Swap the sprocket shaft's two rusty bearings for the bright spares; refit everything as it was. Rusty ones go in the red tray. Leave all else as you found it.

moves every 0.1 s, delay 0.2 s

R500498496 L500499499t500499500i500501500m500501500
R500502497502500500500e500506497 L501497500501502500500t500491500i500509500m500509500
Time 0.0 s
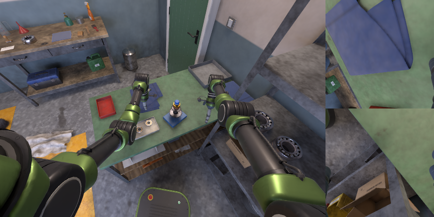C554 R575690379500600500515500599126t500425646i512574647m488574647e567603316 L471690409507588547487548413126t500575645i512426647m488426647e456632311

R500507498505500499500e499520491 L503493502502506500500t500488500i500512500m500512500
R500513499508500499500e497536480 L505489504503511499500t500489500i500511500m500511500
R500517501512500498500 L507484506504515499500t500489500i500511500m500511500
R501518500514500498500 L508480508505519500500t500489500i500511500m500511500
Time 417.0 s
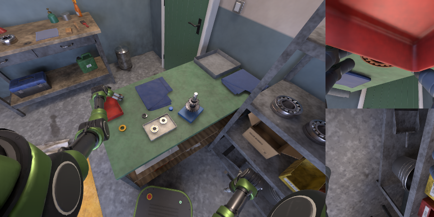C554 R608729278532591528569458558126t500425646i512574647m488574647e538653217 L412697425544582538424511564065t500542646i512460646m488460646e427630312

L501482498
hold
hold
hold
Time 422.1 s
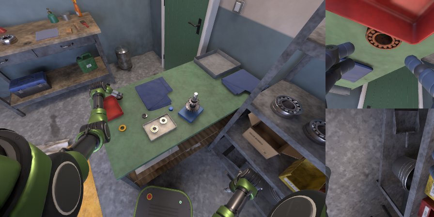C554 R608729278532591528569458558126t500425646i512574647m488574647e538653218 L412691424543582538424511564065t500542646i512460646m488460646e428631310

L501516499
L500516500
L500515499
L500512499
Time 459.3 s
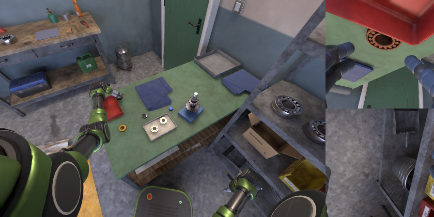C554 R608729278532591528569458558126t500425646i512574647m488574647e538653218 L412691424544582538424511564064t500542646i512460646m488460646e427632310

L500511499
L500516499
L500516499500500501500
L500514499
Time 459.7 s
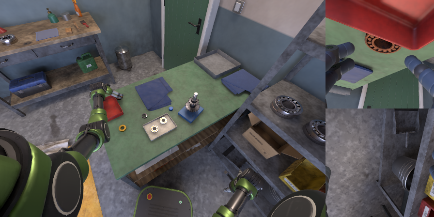C554 R608729278532591528569458558126t500425646i512574647m488574647e538653218 L412694425544582538424511564064t500542646i512460646m488460646e427631311

L501511499
L501507499
hold
hold
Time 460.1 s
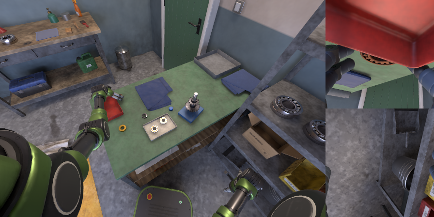C554 R608729278532591528569458558126t500425646i512574647m488574647e538653218 L412699425543582538424510564064t500542646i512460646m488460646e427630312

hold
L500491499
L500483499
L500477499
L501477498
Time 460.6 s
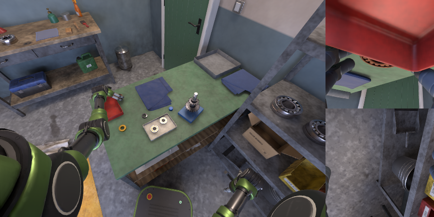C554 R608729278532591528569458558126t500425646i512574647m488574647e538653218 L412698425543582538424510564064t500542646i512460646m488460646e427630312

L501483499
hold
hold
L500498499
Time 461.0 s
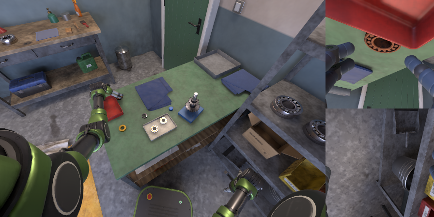C554 R608729278532591528569458558126t500425646i512574647m488574647e538653218 L412692425543582538424510564064t500542646i512460646m488460646e428631311

hold
hold
L500505498
L500511498
L500516499
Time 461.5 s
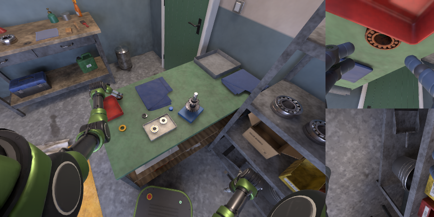C554 R608729278532591528569458558126t500425646i512574647m488574647e538653218 L412691425543582538424510564064t500542646i512460646m488460646e427631310

L500516499
L501514499
L501511499500499500500
L501507499
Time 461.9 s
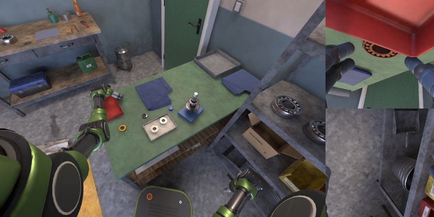C554 R608729278532591528569458558126t500425646i512574647m488574647e538653217 L412697424543582538424510564064t500542646i512460646m488460646e427630312

hold
L500500498500500500500
hold
L500499499
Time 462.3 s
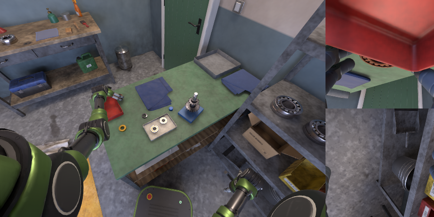C554 R608729278532591528569458558126t500425646i512574647m488574647e538653218 L412699424543582538424511564064t500542646i512460646m488460646e427630312

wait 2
L501499499
hold
L501498499
L501491499
L501483499
L500477499
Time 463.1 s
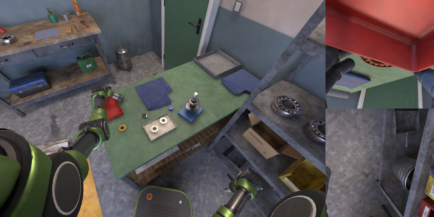C554 R608729278532591528569458558126t500425646i512574647m488574647e538653218 L412698425543582538424511564064t500542646i512460646m488460646e427630312

L500477498
L500483499
hold
hold
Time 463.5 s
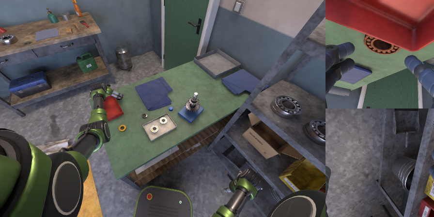C554 R608729278532591528569458558126t500425646i512574647m488574647e538653218 L412691425543582538424510564064t500542646i512460646m488460646e427631310

hold
hold
L501505499
L502511499
L502516499
